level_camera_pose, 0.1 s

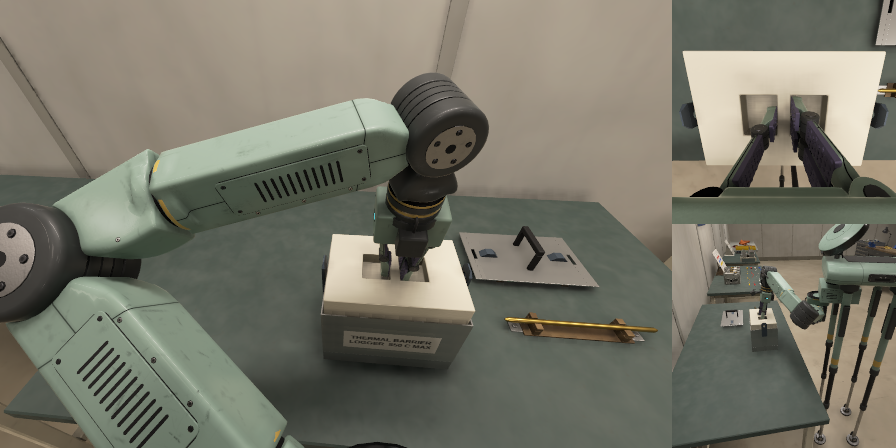R 93 337 295, 2 98 18, 100 0 -9, 16. Base. Camera 516, 0 65 76, 100 0 0
R523584324502598518600500491016 B500500500

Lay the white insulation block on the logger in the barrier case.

R523589324502598518600500491000
